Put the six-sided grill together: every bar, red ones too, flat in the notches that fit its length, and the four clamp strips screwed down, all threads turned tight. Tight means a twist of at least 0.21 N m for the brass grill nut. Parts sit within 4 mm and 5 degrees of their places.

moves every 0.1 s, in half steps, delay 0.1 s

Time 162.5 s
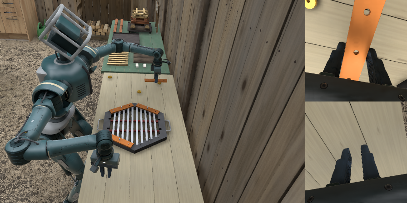C537 R465731418500600500401500511018e392681403 L521739636499600501509501400036e449684659

L494484393500488500500
L494492392500488500500
L494498392500490500500
L492498392498490500500
L492498392498488500500e545498454
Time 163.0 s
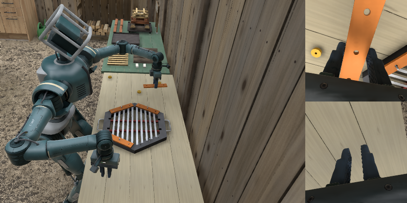C537 R465731418500600500401500511018e392681403 L519734607500600501519501402036e459684651

L494498392500488500500e544496450
L494498393500488500500e547498441
L494498392500488500500
L494496393500490500500
L492498392498490500500
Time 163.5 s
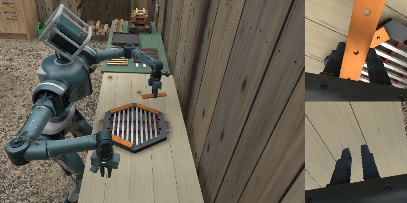C537 R465731418500600500401500511018e392681403 L517734577499600501530501405036e472685636

L492498392498488498500
L494498392500488498500e532496417
L494496392500488500500e528496412
L494496392500490500500e523496407
L494498392498490500500e516496406
